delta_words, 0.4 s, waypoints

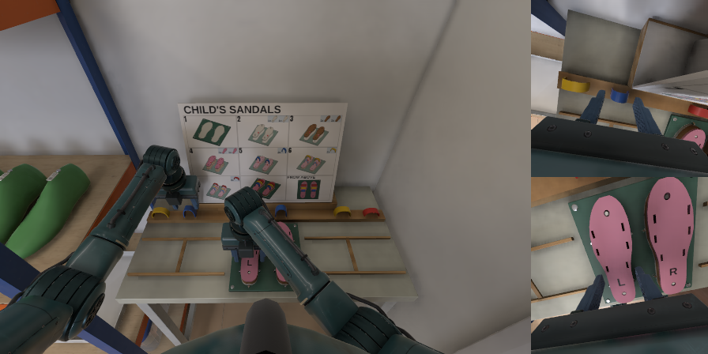R -41 584 326, 1 100 3, 100 -1 0, 55. L -234 557 477, -1 98 21, 100 0 1, 50. Base. Head 0 43. Camera 625, 0 68 73, 100 0 0

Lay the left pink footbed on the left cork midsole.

R right 89 up 30 ccw 1 B500500500 E500500
